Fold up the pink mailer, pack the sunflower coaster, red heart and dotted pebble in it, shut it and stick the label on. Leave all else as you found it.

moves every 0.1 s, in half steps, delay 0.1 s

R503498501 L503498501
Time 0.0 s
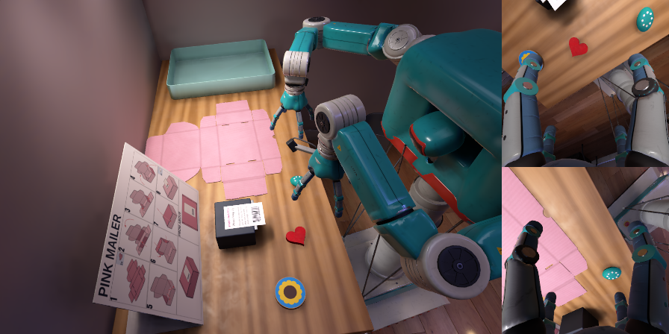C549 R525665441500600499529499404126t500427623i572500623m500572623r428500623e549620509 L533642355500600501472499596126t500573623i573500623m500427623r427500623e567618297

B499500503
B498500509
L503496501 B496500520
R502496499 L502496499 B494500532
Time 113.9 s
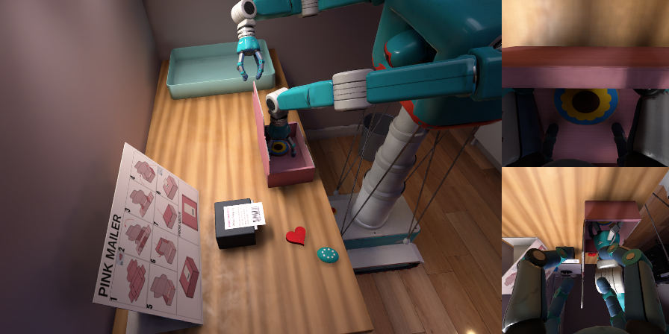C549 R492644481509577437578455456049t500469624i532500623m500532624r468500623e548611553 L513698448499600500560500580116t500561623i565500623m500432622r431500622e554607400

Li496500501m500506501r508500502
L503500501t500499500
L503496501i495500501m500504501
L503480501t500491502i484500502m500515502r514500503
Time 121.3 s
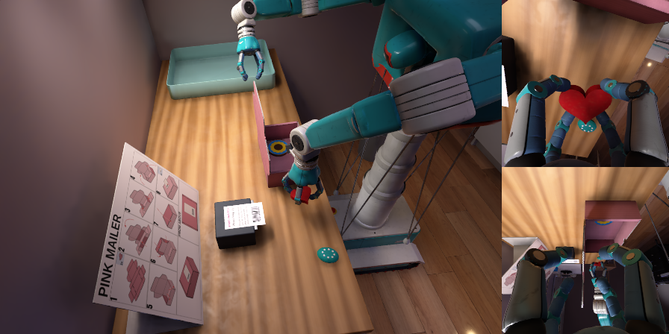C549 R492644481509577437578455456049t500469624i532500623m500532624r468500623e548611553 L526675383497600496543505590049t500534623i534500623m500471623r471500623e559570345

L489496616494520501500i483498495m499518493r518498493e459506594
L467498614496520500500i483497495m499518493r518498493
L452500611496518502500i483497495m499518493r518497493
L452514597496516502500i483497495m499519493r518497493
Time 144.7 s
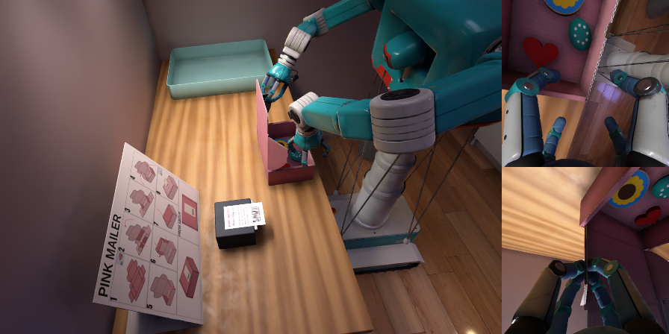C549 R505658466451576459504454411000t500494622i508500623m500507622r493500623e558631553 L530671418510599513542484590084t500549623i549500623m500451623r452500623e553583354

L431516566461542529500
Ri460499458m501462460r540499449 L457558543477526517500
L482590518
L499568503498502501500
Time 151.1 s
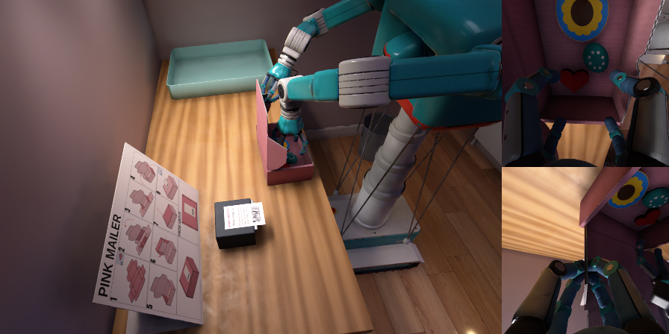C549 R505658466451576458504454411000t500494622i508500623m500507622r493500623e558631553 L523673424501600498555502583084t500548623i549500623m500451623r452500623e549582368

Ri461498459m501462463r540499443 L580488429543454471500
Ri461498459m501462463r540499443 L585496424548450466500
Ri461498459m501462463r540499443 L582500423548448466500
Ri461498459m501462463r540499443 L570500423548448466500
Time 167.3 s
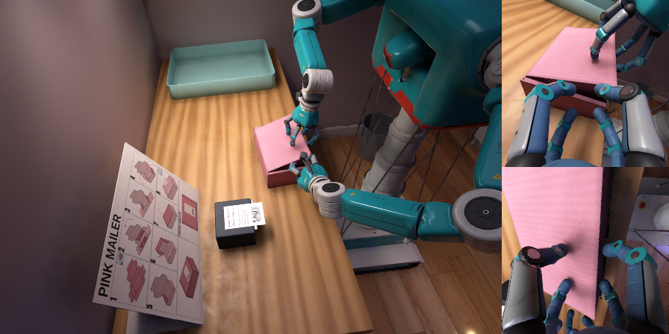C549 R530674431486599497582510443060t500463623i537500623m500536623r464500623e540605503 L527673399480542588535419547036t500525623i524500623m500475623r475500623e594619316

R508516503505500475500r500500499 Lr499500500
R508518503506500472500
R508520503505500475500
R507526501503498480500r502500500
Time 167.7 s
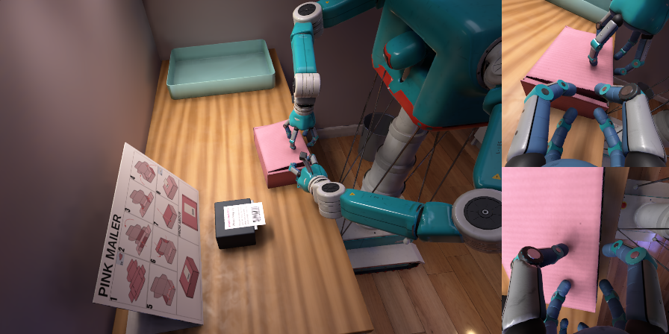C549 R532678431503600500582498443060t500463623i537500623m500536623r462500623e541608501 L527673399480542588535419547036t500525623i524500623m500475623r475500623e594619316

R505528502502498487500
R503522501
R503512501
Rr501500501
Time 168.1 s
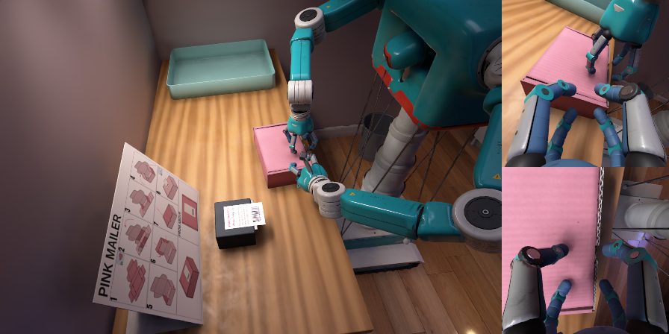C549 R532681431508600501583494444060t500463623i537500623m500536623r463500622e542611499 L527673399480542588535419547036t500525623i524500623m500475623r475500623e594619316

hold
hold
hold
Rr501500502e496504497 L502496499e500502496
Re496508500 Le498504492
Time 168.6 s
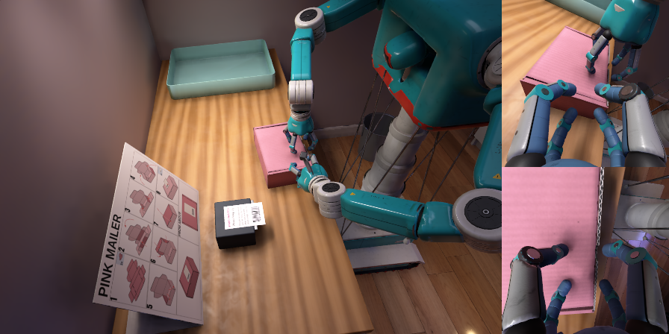C549 R532681431507600501583495444059t500463623i537500623m500536623r464500622e542611499 L527673398479542588535419547036t500525623i524500623m500475623r475500623e594619316

Rt500500501e494516501 L500496500e497508490
R504506503r500500502e495520503 Le497510490
Re494522501 Le500512491
R504508503e496520500 L500498500e500510491
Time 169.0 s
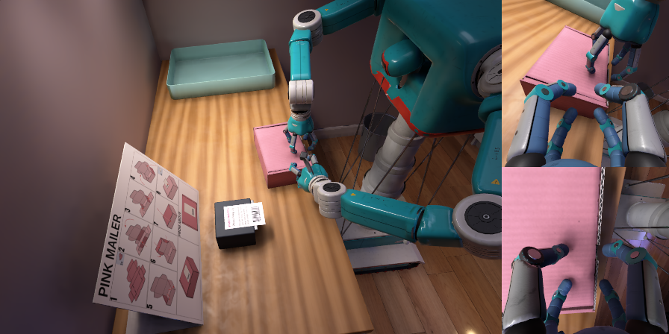C549 R532681431507600501583495444059t500464623i537500623m500536623r464500623e540613501 L527673398480542588535419547036t500525623i524500623m500475623r475500623e594622314

Rr499500501e497518499 Le499510494
hold
Rt500499500r498500501
hold
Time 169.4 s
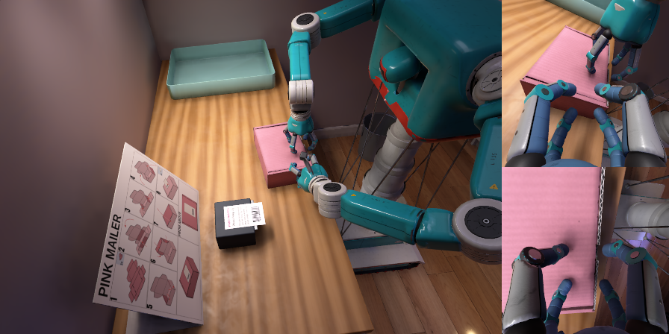C549 R532681431507600501583495444059t500464623i537500623m500536623r464500623e539615501 L527672398480542588535419547036t500525623i524500623m500475623r475500623e594623313

hold
R504484503 L490500481516482487500t500502500i502500500m500498500r499500500
R497462504503500496500 L481500463532462474500
R471448504503502492500 L479500455538454469500
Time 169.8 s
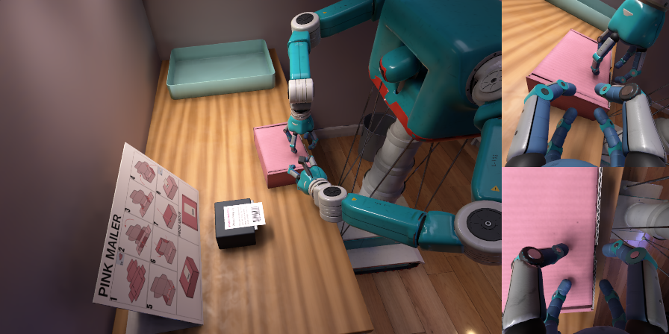C549 R532678431508600502583494444060t500463623i537500623m500536623r463500624e539613501 L525673394471534589521411541039t500526623i526500623m500474623r474500623e599626312

R445452511503502485500r501500499 L477498456539456471500
R430458516504500482500 L475500457541456470500
R427460516504500482500 L476500458538456469500
R434460512503500485500 L479498459535458473500
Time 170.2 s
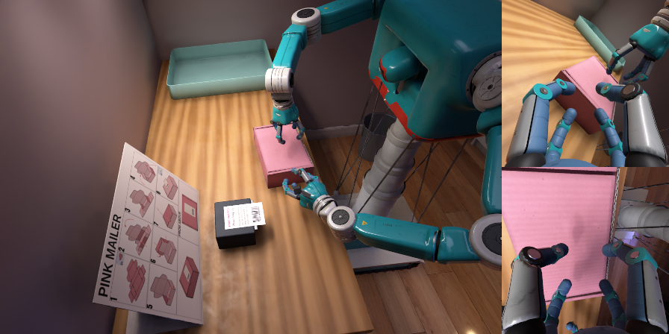C549 R518669434520598505581486443060t500463623i537500623m500536623r464500623e539609496 L519673384448518584489402515040t500527623i526500623m500474623r474500623e608634312

R438462512502500487500 L481498463534460473500
R458474511503500492500 L480500461535458473500
R483488507501500497500 L477498460537456472500
L476502458539456471500
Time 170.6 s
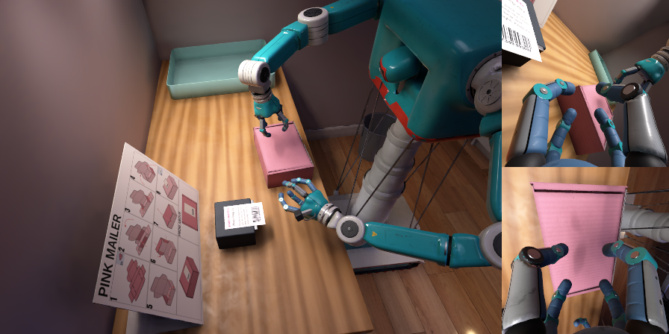C549 R509664436527596506580481443060t500463623i537500623m500536623r464500623e542605487 L514673375427511568469407481040t500527623i526500623m500474623r474500623e616641314

L474508455539456471500
L470528446538456469500
L464548440536456470500
L474542455526468480500
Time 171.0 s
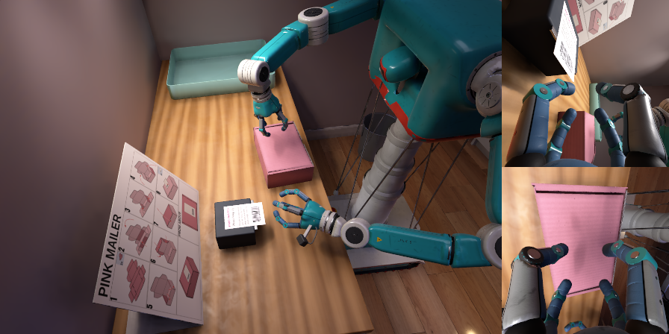C549 R509664436527596506580481443060t500463623i537500623m500536623r464500623e542605487 L506679363411513544462426445040t500527623i526500623m500474623r474500623e620650319

L490518481511486492500
R502498499
hold
hold
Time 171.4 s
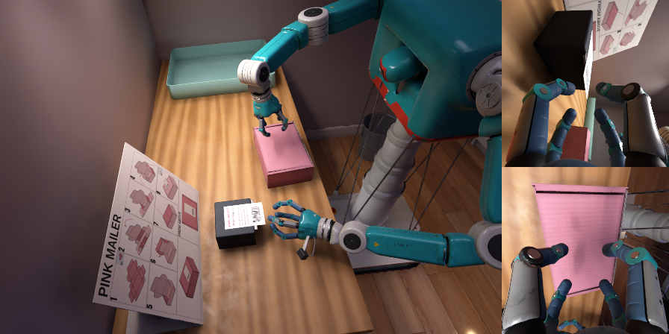C549 R509664436527596506580481443060t500463623i537500623m500536623r464500623e542605487 L505682360409514539463430439040t500527623i526500623m500474623r474500623e621652321

hold
hold
L501496502
hold
L501496502
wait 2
L481500510t500495500i496500500m500504500r504500500
L462504518
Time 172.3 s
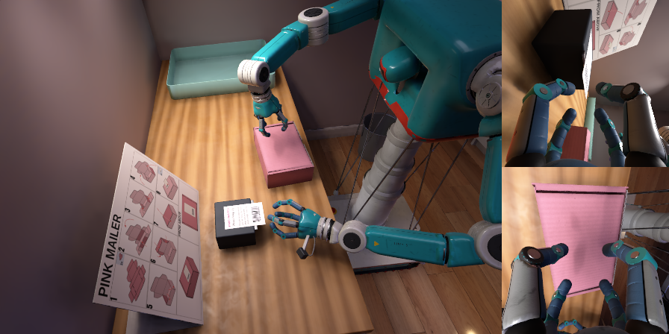C549 R509664436526596506580482443060t500463623i537500623m500536623r464500623e542605487 L503682361409514539463430439038t500526623i526500623m500474623r474500623e619652322

L462504518t500495500i496500500r504500500
L474502511t500495500i496500500m500504500r505500500
L481502507t500495500i496500500m500504500
L484500508t500495500i496500500m500504500r505500500
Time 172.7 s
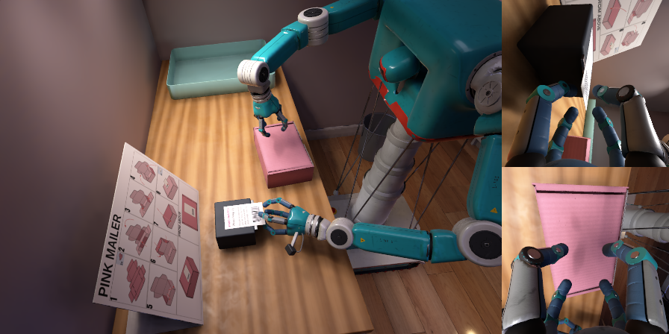C549 R509664436526596506580481443060t500463623i537500623m500536623r464500623e542605487 L497683364409514540463430439028t500520623i522500623m500478623r479500623e612654325

L489498506t500495500i496500500m500504500r505500500
L496496502t500495500i496500500m500504500r505500500
Lt500495500i496500500m500504500r505500500
Lt500495500i496500500m500504500r505500500
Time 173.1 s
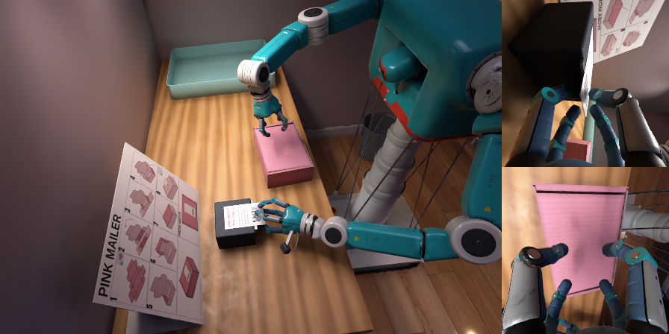C549 R509664436526596506580481443060t500463623i537500623m500536623r464500623e542605487 L495683365409514540463430439016t500513623i517500623m500483623r485500623e610654325

Lt500495500i496500500m500504500r505500500
Lt500495500i495500500m500504500r505500500
Lt500495500i495500500m500505500r505500500
Lt500501500i495500500m500505500r506500500
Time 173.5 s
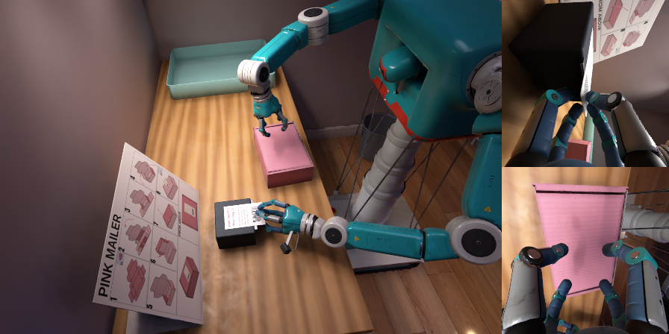C549 R509664436526596506580481443060t500463623i537500623m500536623r464500623e542605487 L495683365409514540463430439008t500509624i513500623m500487623r489500623e611654325

Lt500501499i495500500m500505500r506500500
Li495500500m500505500r506500499
Li495500500m500505500r502500499
L500494500499500498500i499500500
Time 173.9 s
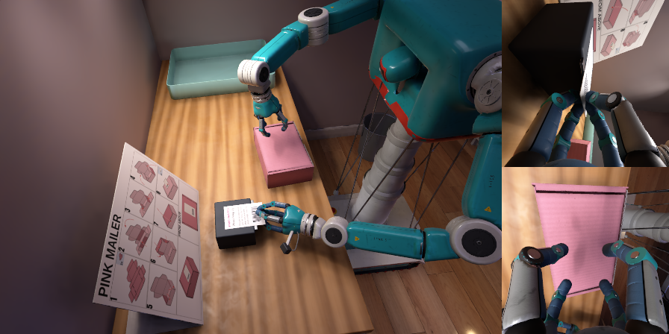C549 R509664436526596506580481443060t500463623i537500623m500536623r464500623e542605487 L495683365409514540463430439005t500510623i508500624m500491624r492500625e611654325

L498478501500500491500t500487493i481500488m500519488r522500486
L496458500502500486500t500477483i467500471m500532471r536500469
L497450499502498486500t500471476i461500457m500539457r542500454
L500450500501500488500t500478483i466500468m500533468r537500465
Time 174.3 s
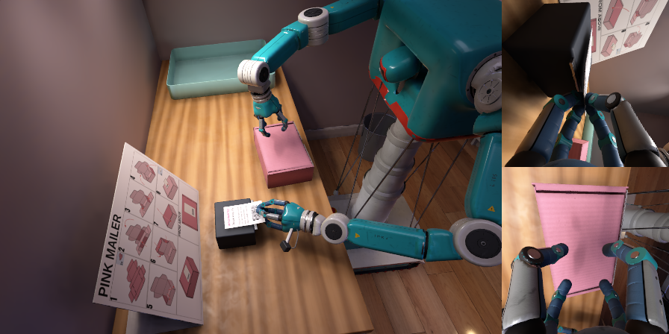C549 R509664436527596506580481443060t500463623i537500623m500536623r464500623e542605487 L494678365410520539458433439000t500506621i506500623m500494623r494500623e608646320

L498450501502500490500t500481486i470500473m500530473r534500470
L500454504501500493500
L513472538500500496500
L526486572e513548525
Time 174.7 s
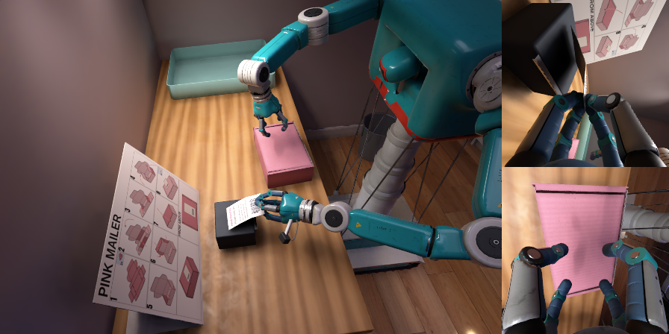C549 R509664436527596506580481443060t500463623i537500623m500536623r464500623e542605487 L494669366412526539454437438000t500506621i506500622m500494623r495500623e606639316

L535494588500498500500e520572542
L535496588501496502500e516568548
L535496588501496502500e512562553
L534496586e509560556
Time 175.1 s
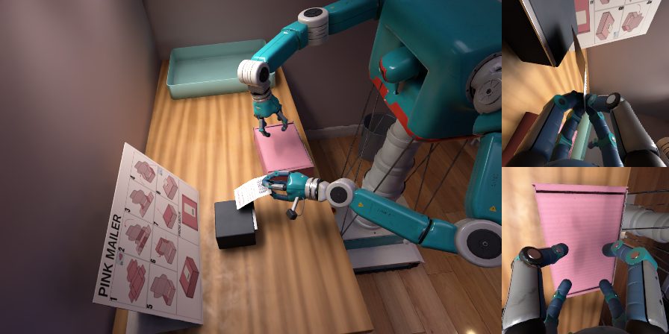C549 R509664436526596506580481443060t500463623i537500623m500536623r464500623e542605487 L501668384411526538455437437000t500506621i506500622m500494623r495500623e610654325

L535496588500498500500e507558562
L535498588
L535496588500498500500
L535496588
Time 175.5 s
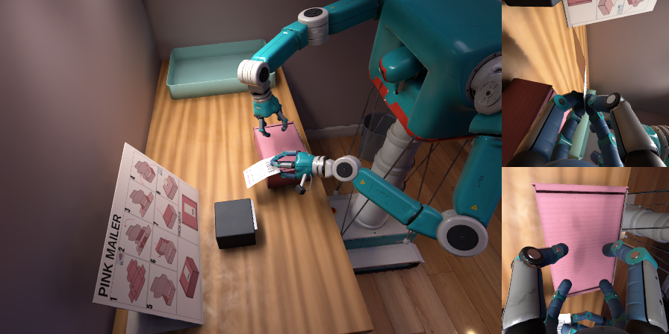C549 R509664436527596506580481443060t500463623i537500623m500536623r464500623e542605487 L508668403411526536456437436000t500506621i506500622m500494623r495500623e611665339

L535496588501498502500
L535498588501496502500
L535498588
L534496586500498500500
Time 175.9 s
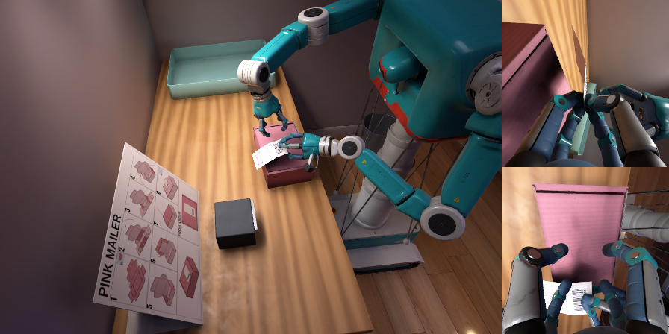C549 R509664436526596506580481443060t500463623i537500623m500536623r464500623e542605487 L515668422410526534458437435000t500506621i506500622m500494623r495500623e613674356

L534496586
L531496581500498500500e518520581
L520498551i469499473r534499469
hold
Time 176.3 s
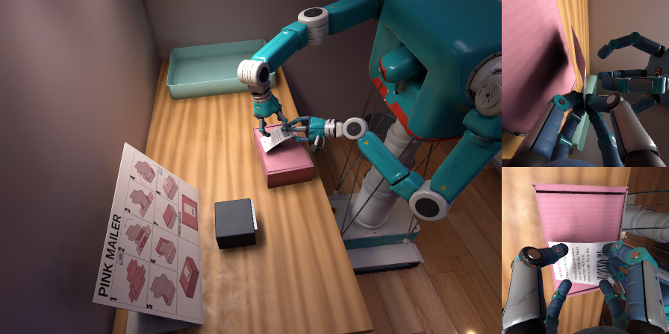C549 R509664436527596506580481443060t500463623i537500623m500536623r464500623e542605487 L522668440409526533458437434000t500506621i506500622m500494623r495500623e616678371

L502498499
Li469499472r534499469
hold
hold
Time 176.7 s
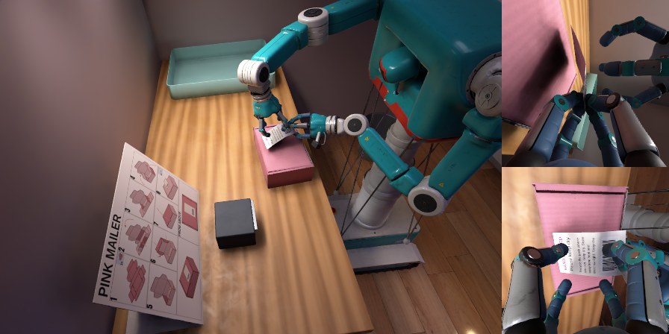C549 R509664436526596506580481443060t500463623i537500623m500536623r464500623e542605487 L522668440409526533458437434000t500506621i505500622m500494623r495500623e616678371

hold
L502498499
Lt500482487i469499472r534499469
Li469499472r534499469
Li469499472r534499469
Li469499472r534499469
L502502499500504500500i469499472r534499469
L503508496500510500500i469499472r534499469
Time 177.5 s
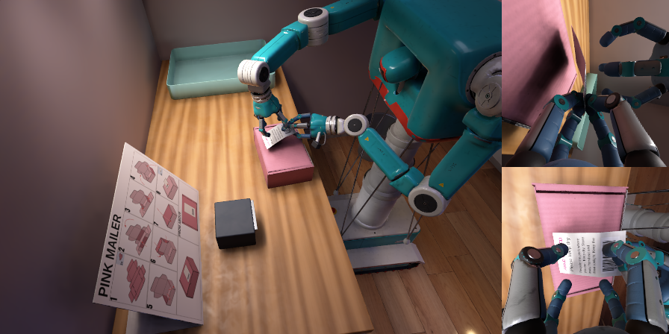C549 R509664436526596506580481443060t500463623i537500623m500536623r464500623e542605487 L522668440409526533458437434000t500506621i505500622m500494623r495500623e616678370

R500508500 L504514495502510499500i469498472r534499469
R501526502499500498500 L504518498501506497500i469498472r534498469
R504540503 L504520500502502495500i469498472r534498469
R501546502 L507518501501500493500i469498472r534498468
